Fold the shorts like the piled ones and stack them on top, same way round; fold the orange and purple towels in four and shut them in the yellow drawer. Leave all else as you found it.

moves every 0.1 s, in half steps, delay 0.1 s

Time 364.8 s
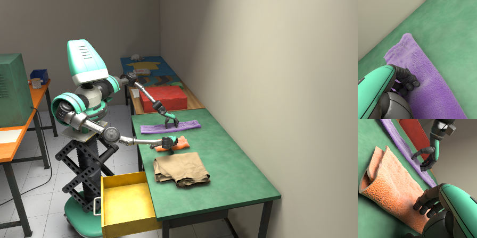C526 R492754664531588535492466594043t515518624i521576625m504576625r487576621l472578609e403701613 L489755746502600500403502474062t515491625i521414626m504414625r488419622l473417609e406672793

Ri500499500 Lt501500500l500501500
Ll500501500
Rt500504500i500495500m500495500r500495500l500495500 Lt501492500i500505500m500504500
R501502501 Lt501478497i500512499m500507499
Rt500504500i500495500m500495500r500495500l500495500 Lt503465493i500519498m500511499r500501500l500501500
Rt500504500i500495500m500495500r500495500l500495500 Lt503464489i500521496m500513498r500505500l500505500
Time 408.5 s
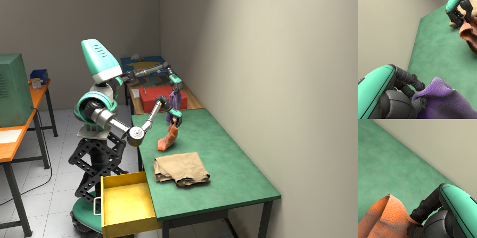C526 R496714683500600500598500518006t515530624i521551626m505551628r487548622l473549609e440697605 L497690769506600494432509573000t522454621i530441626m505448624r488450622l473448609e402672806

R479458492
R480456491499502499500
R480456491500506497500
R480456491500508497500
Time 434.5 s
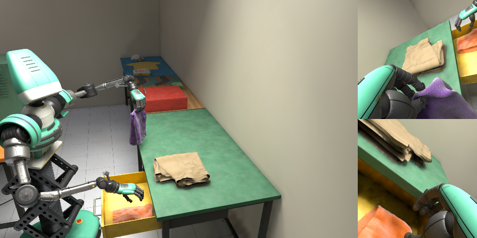C526 R444762548533594508591466523041t515519624i521575625m504575625r488574621l472577609e330717500 L435690679506600493437509577000t522454621i530441626m505448624r488450622l473448609e343672723

hold
hold
hold
hold
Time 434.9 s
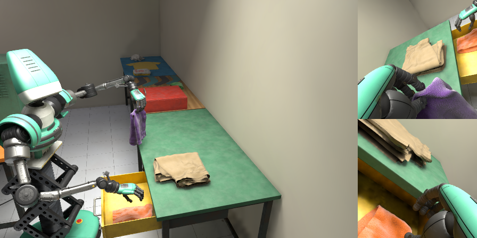C526 R444762548533594508591466523041t515519624i521575625m504575625r488574621l472577609e330717500 L435690679506600493437509577000t522454621i530441626m505448624r488450622l473448609e343672723

hold
hold
hold
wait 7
R486488488498496504500
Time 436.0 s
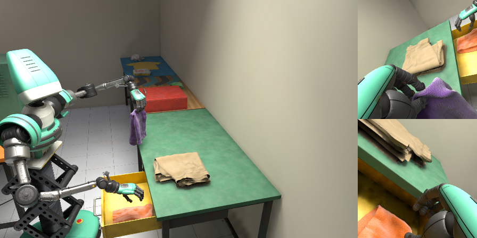C526 R444762548533594508591466523041t515519624i521575625m504575625r488574621l472577609e330717500 L435690679506600493437509577000t522454621i530441626m505448624r488450622l473448609e343672723

R471476478498494510500
R457466469497490514500
R446464463495488515500
R442464459494488517500
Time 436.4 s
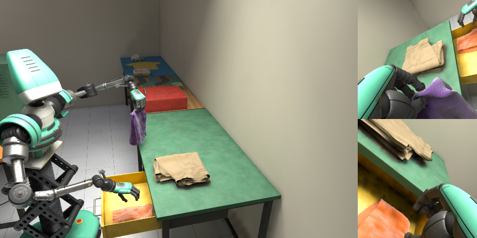C526 R435756541525597507592474530041t515519624i521575625m504575625r488574621l472577609e327708490 L435690679506600493437509577000t522454621i530441626m505448624r488450622l473448609e343672723

R441468457495486518500
R442472456494482520500
R442476456492478518500
R441478454492478518500
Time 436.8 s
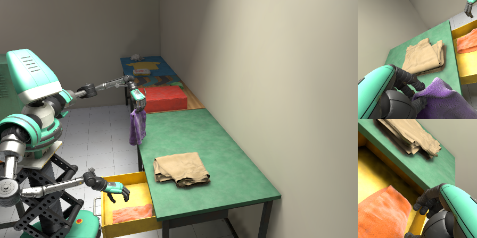C526 R421750531510599504589489544041t515519624i521575625m504575625r488574621l472577609e321694480 L435690679506600493437509577000t522454621i530441626m505448624r488450622l473448609e343672723

R442480453492478518500
R453484462494482514500
R468492472495486510500
R483498485
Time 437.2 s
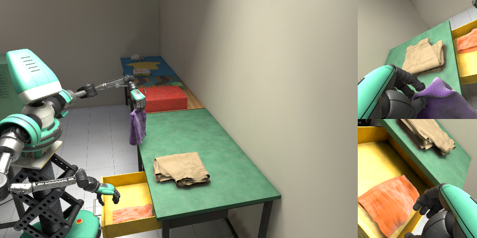C526 R412747524501600500584499554041t515519624i521575625m504575625r488574621l472577609e316684476 L435690679506600493437509577000t522454621i530441626m505448624r488450622l473448609e343672723

R496498496500498503500
hold
hold
R508502509500502500500t500496500i500503500m500503500r500504500l500504500
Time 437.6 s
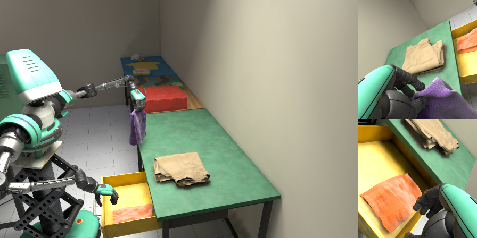C526 R411747523500600500584500555041t515519624i521575625m504575625r488574621l472577609e316684476 L435690679506600493437509577000t522454621i530441626m505448624r488450622l473448609e343672723

R519506518500506500500t500491500i500509500m500509500r500510500l500509500
R529510528500508500500t500490500i500510500m500510500r500511500l501507500
R534512531500510500500
R536514532500510500500l500503500
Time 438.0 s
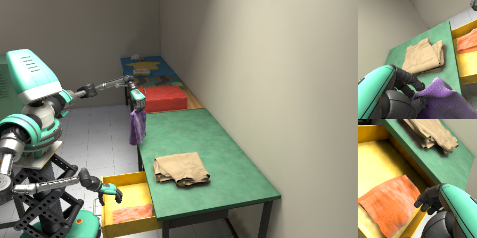C526 R417749529500600500586500550060t515510624i521584625m504585625r488585621l473585609e321691479 L435690679506600493437509577000t522454621i530441626m505448624r488450622l473448609e343672723

R534516531500512500500
R534516531499512499500t500499500
R534518528499510499500
R533520527500510500500
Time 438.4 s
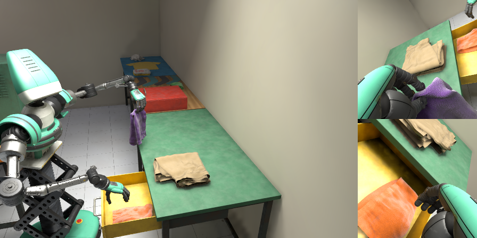C526 R425753535500600500590500543062t515508624i521585625m504585625r488586621l473588609e328699485 L435690679506600493437509577000t522454621i530441626m505448624r488450622l473448609e343672723

R532522525500510500500
R533522524499510499500
R532524522499510499500
R530524521500510500500
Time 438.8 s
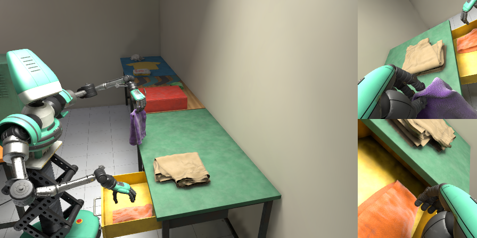C526 R432758540500600500593500536062t515508624i521585625m504585625r488586621l473588609e335705491 L435690679506600493437509577000t522454621i530441626m505448624r488450622l473448609e343672723

R529526516500510500500
R531528515500508497500
R531530515500506497500
R528534515500506500500
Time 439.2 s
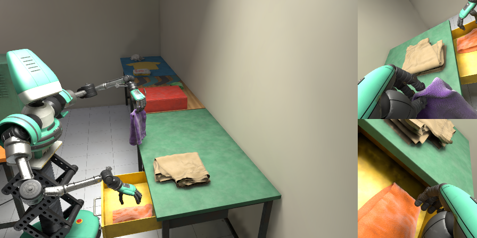C526 R438764544500600500595500530062t515508624i521585625m504585625r488586621l473588609e340710498 L435690679506600493437509577000t522454621i530441626m505448624r488450622l473448609e343672723

R526536514500506500500
R526538514499506499500
R525538512499506499500
R525540512
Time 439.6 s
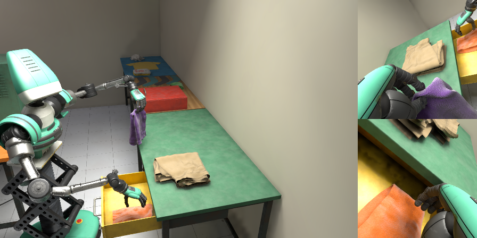C526 R445773547500600500597500526062t515508624i521585625m504585625r488586621l473588609e344713505 L435690679506600493437509577000t522454621i530441626m505448624r488450622l473448609e343672723

R525540509500502500500
R527540508
R524540505500502497500
R517540503
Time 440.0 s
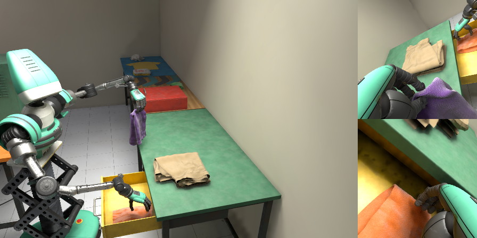C526 R450781549500600500597500525062t515508624i521585625m504585625r488586621l473588609e349715512 L435690679506600493437509577000t522454621i530441626m505448624r488450622l473448609e343672723

R510542502
R504534502
R501524501
R500512500
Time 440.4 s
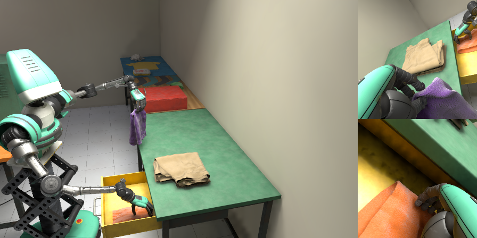C526 R451788549500600500597500525062t515508624i521585625m504585625r488586621l473588609e351716517 L435690679506600493437509577000t522454621i530441626m505448624r488450622l473448609e343672723

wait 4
Rt500501500
hold
R499502499
R493502498
R489500497t500501501
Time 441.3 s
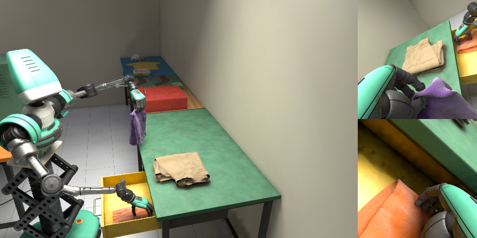C526 R451789549500600500597500525062t515508624i521585625m504585625r488586621l473588609e350717517 L435690679506600493437509577000t522454621i530441626m505448624r488450622l473448609e343672723

R483500497
R480500497e488498481
R479500495
R480500494
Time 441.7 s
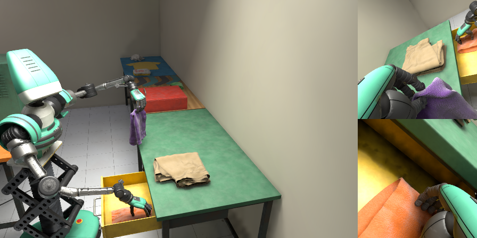C526 R448789548501600500597500525061t515510625i521585625m504585625r488586621l473588609e347716513 L435689679506600493437509577000t522454621i530441626m505448624r488450622l473448609e343672723

R479502495t500499499
R479500495
R477500496t500498499
R480500494
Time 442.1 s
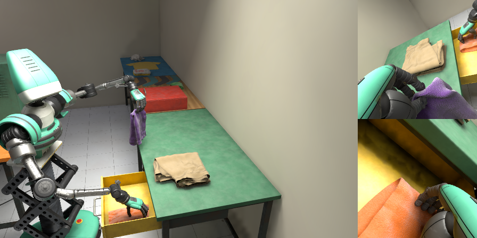C526 R443789547501600500597499525061t515510624i521585625m504585625r488586621l473588609e343717509 L435690679506600493437509577000t522454621i530441626m505448624r488450622l473448609e343672723

R485500495
R489500497
hold
hold
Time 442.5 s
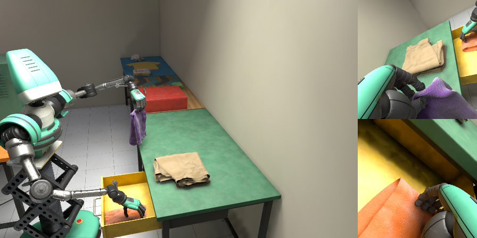C526 R440789546501600500597499524062t515509624i521585625m504585625r488586621l473588609e341717508 L435690679506600493437509577000t522454621i530441626m505448624r488450622l473448609e343672723

Rt500498500
hold
Rt500498501
R499502501
hold
Rt501500500
Rt501499500i500498501r500498500l500498500
Rt501505499i500496500m500499500r500494500l500494500
R500498500t501511499i500493500m500497500r500494500l500494500
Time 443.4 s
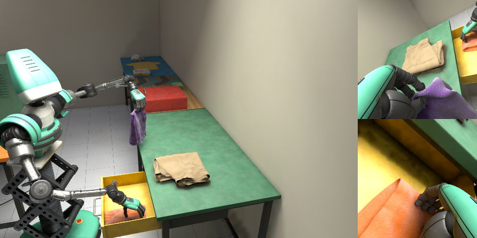C526 R440789546500600500597500525060t515509624i521583625m504585625r488582621l473584610e341717508 L435690679506600493437509577000t522454621i530441626m505448624r488450622l473448609e343672723

R500490500t501512499i500493499m500496500r500495500l500496500
R503480500500500500500t500508500i500494500m500495500r500495500l500495500
R506474500i500496500m500495500r500494500l500494500
R508476500t499490500i500508500m500504500r500507500l500506500
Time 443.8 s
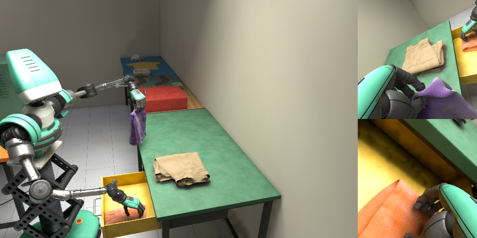C526 R441786547500600500597500525044t515519624i521576625m504580625r488577621l473578610e342717507 L435690679506600493437509577000t522454621i530441626m505448624r488450622l473448609e343672723

R513482502500500503500t500489500i500509500l500509500
R510492502
R504498502500500500500l500503499
hold
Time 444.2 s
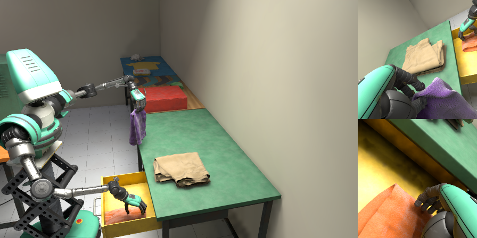C526 R442784547499600500597501525062t515509624i521585625m504585625r488586621l473587609e343716508 L435690679506600493437509577000t522454621i530441626m505448624r488450622l473448609e343672723

hold
hold
hold
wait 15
R508498503500500503500
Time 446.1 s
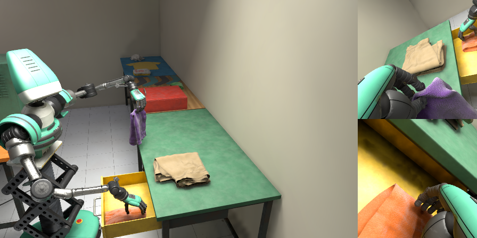C526 R442784547499600500597500525062t515508624i521585625m504585625r488586621l473588609e343716508 L435690679506600493437509577000t522454621i530441626m505448624r488450622l473448609e343672723

R518496505498500504500
R527496508497500508500
R528498507498500510500
R525502506498500507500
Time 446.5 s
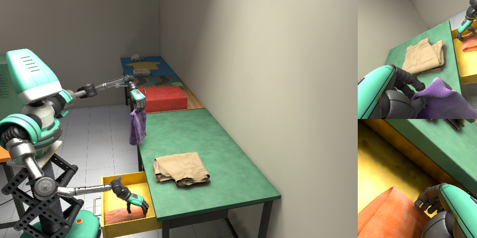C526 R446783548495600499597505525062t515508624i521585625m504585625r488586621l473588609e350714513 L435690679506600493437509577000t522454621i530441626m505448624r488450622l473448609e343672723

R521508505498500504500
R517516503
R511524503
R506530500
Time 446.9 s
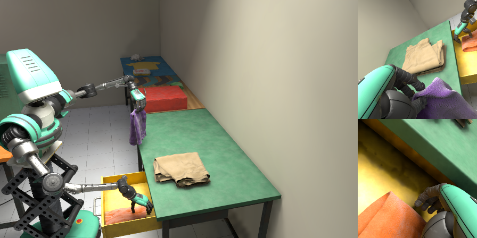C526 R450786549491600498597509525062t515508624i521585625m504585625r488586621l473588609e354714518 L435690679506600493437509577000t522454621i530441626m505448624r488450622l473448609e343672723

R503528500
R500522500
R500516500
hold
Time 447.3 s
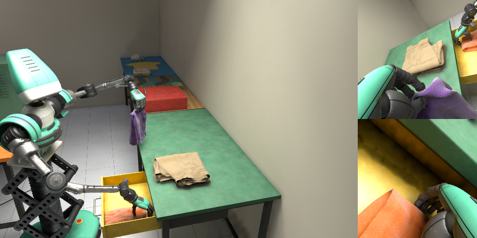C526 R451791549492600498597508525062t515508624i521585625m504585625r488586621l473588609e355715521 L435690679506600493437509577000t522454621i530441626m505448624r488450622l473448609e343672723

hold
hold
Rt499501500
hold
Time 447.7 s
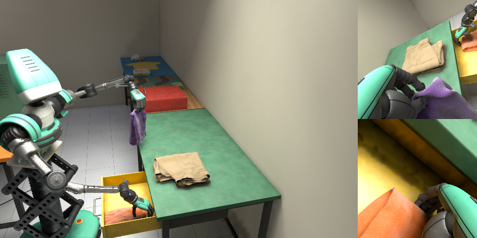C526 R451792549492600498597509525063t515507624i521585625m504585625r488586621l473588609e355715522 L435690679506600493437509577000t522454621i530441626m505448624r488450622l473448609e343672723

Rt499502501
Rt500506500i500496500m500496500r500496500l500495500
R496502498t500506500i500494500m500495500r500495500l500494500
Rt500505500r500495500l500494500
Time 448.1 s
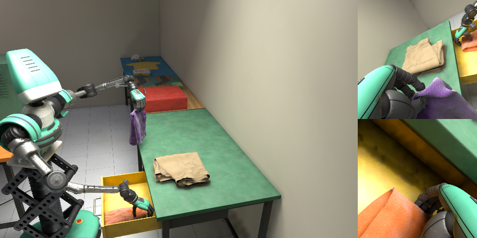C526 R451792549492600498597509525057t515510624i521582625m504582625r488583621l473583609e355715521 L435690679506600493437509577000t522454621i530441626m505448624r488450622l473448609e343672723

R493504498t500505500i500495500m500495500r500495500l500494500
Rt500505500i500495500m500496500r500495500l500494500
R494502497t500505500i500495500m500495500r500495500l500494500
R494502497t500505500i500496500m500496500r500495500l500494500
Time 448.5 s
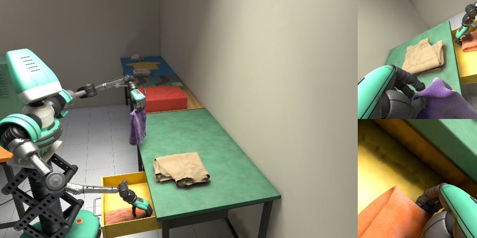C526 R450792549492600498597509525048t515513624i521575625m504577625r488577621l473576609e354715520 L435690679506600493437509577000t522454621i530441626m505448624r488450622l473448609e343672723

R493504498t500505500i500496500m500496500r500495500l500494500
R493504498t500505500i500496500m500496500r500495500l500495500
R493504498t500505500i500496500m500496500r500496500l500495500
R493504498t500505500i500496500m500496500r500496500l500495500
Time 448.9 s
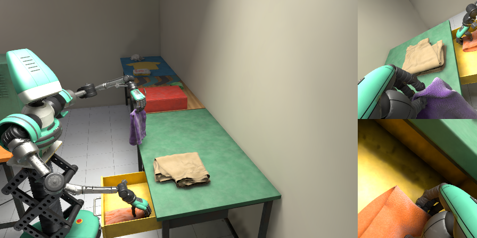C526 R449792549492600498597508525040t515517624i521571625m504572625r488571621l473570609e353715519 L435690679506600493437509577000t522454621i530441626m505448624r488450622l473448609e343672723

R493504498t500505500i500496500m500496500r500496500l500495500
R494504497t500505500i500496500m500496500r500496500l500496500
R494504497t501505500i500496500m500496500r500496500l500496500
R493504498t501506500i500496500m500496500r500496500l500496500
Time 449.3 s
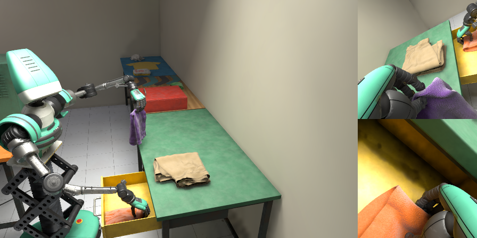C526 R448792549492600498597508525032t515520624i521567625m504567625r488566621l473564609e352716518 L434690679506600493437509577000t522454621i530441626m505448624r488450622l473448609e343672723

R493504498i500495500m500496500r500496500l500496500
R493504498t500506500i500495500m500496500r500496500l500496500
R493504498t500506500i500495500m500496500r500496500l500496500
R493504498t500506500i500494500m500495500r500495500l500496500
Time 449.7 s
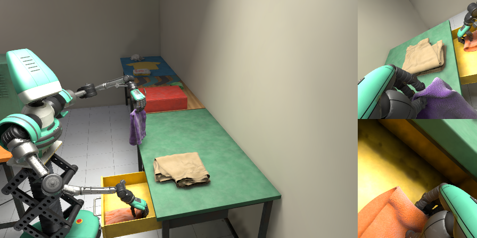C526 R447792548492600498597508525023t514524625i521562626m504563625r488562621l473559609e351716517 L435690679506600493437509577000t522454621i530441626m505448624r488450622l473448609e343672723

R493506496t501507500i500494500m500495500r500495500l500496500
R492506497t501508500i500493500m500495500r500495500l500496500
Rt500505499i500493499m500494499r500495500l500495500
R493506498t500502499i500492499m501493499r500495500l500495500
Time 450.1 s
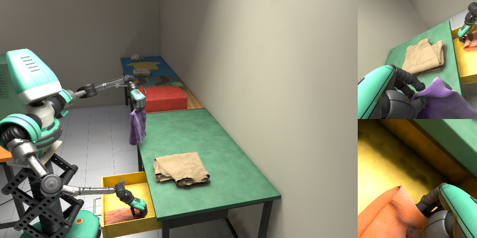C526 R446791548492600498597508525016t515528625i521557626m503560626r488556622l473554609e350716516 L434689679506600493437509577000t522454621i530441626m505448624r488450622l473448609e343672723

Ri500492499m501493499r500495500l500495500
Ri500492498m500493499r500494500
Ri500493498m500493499r500494500
Rm500492498r500495499
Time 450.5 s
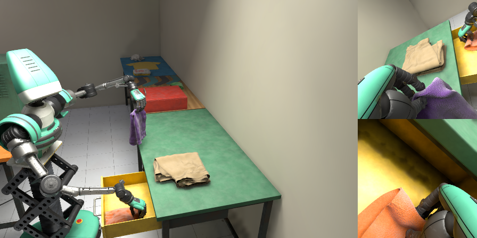C526 R446792548492600498597508525014t515524625i522552626m504555627r487551622l473549609e350716516 L435690679506600493437509577000t522454621i530441626m505448624r488450622l473448609e343672723

Ri499498499m500492498
Rt501515497i499494498m501495497
Rt502529492i498487495m501492496
Rt504541484i498480490m502489493
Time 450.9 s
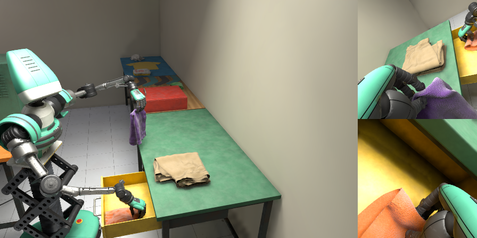C526 R446792548492600498597508525012t515525625i521550626m504553627r487549622l473549609e350716516 L434690679506600493437509577000t522454621i530441626m505448624r488450622l473448609e343672723

R497506497t505542482i498479490m501487493
Rt505541482i498479490
hold
Rt505541482i498478489m501486493
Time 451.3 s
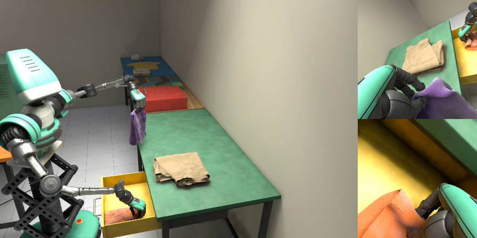C526 R446792548492600498597508525008t515528625i521549625m504552626r487549622l473549609e350716516 L434689679506600493437509577000t522454621i530441626m505448624r488450622l473448609e343672723

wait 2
Rt505542482m502486493
R497502497
R496492498
R494478497
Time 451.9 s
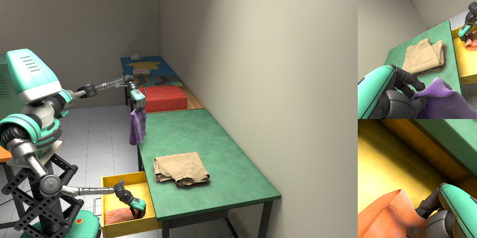C526 R445791548492600498597508525008t515529625i521550625m505552627r487549622l473549609e349716515 L434690679506600493437509577000t522454621i530441626m505448624r488450622l473448609e343672723

R492464497m500485492
R490452498500500497500
R487450498
R486450497500500497500
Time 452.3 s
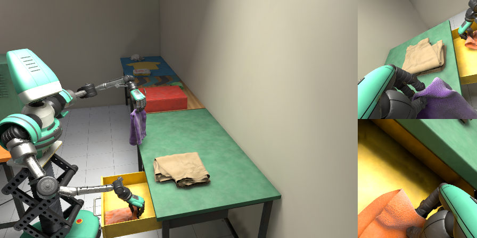C526 R444783547493600498597507524007t515529625i521550625m507552627r487549622l473549609e347715510 L435690679506600493437509577000t522454621i530441626m505448624r488450622l473448609e343672723

R485452495
R482452495501498499500e485484467
R479454495501498499500e485482467
R477454496501498499500
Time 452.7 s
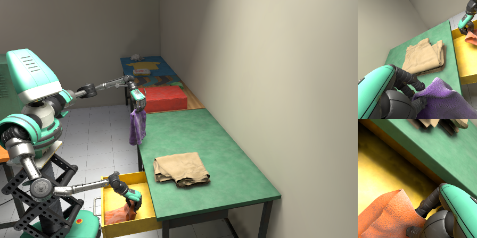C526 R440772546495600498597505525007t516529625i521550626m507552627r487549622l473549609e343712503 L435690679506600493437509577000t522454621i530441626m505448624r488450622l473448609e343672723

R476454495501498499500
R476454495
R475456494501498499500
R472458493
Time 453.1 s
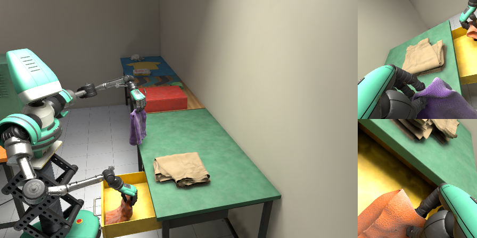C526 R435762545497600499596503526007t516529625i521550626m507552627r487549622l473549609e339709497 L435690679506600493437509577000t522454621i530441626m505448624r488450622l473448609e343672723

R469460493500498497500
R469460493500496497500
R468460492501496499500
R469458493501498499500
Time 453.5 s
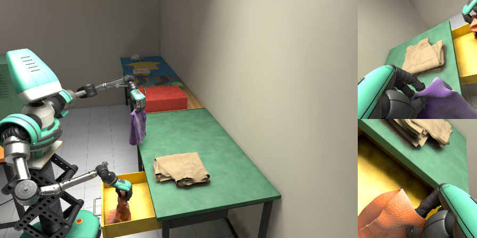C526 R429754544499600499596501528007t516529625i521550626m507552627r487549622l473549609e333705491 L435690679506600493437509577000t522454621i530441626m505448624r488450622l473448609e343672723

R472458493501498499500
R476458495501496499500
R479454495
R483454497500498500500
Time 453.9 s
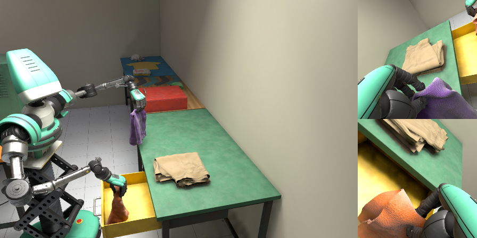C526 R423745543500600500595500530007t516529625i521550626m507552627r487549622l473549609e330701486 L435690679506600493437509577000t522454621i530441626m505448624r488450622l473448609e343672723

R489462497500498500500
R493474498
R496488498
hold
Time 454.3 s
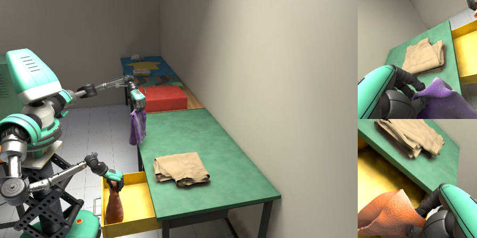C526 R421739542500600500595500531007t516529625i521550626m507552627r487549622l473549609e329698484 L435690679506600493437509577000t522454621i530441626m505448624r488450622l473448609e343672723

hold
hold
hold
hold
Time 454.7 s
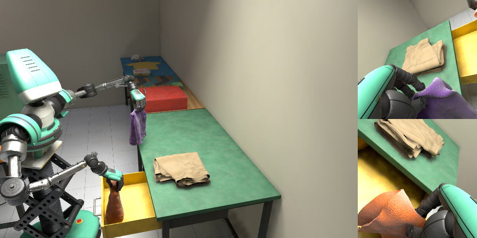C526 R421738542500600500595500531007t516529625i521550626m507552627r487549622l473549609e329698484 L435690679506600493437509577000t522454621i530441626m505448624r488450622l473448609e343672723

hold
hold
hold
hold
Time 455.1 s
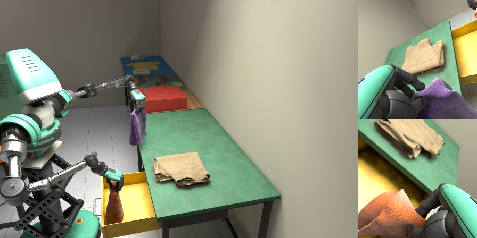C526 R421738542500600500595500531007t516529625i521550626m507552627r487549622l473549609e329698484 L435690679506600493437509577000t522454621i530441626m505448624r488450622l473448609e343672723

hold
hold
hold
hold
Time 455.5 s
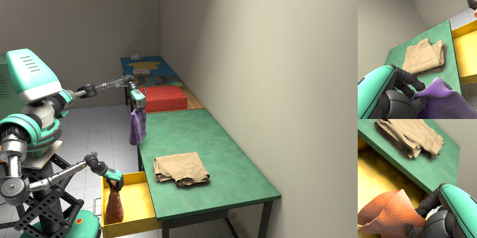C526 R421739542500600500595500531007t516529625i521550626m507552627r487549622l473549609e329698484 L435690679506600493437509577000t522454621i530441626m505448624r488450622l473448609e343672723

L503498494494502503500
L509498489489504502500
L513498485483506502500
L515496481479508504500
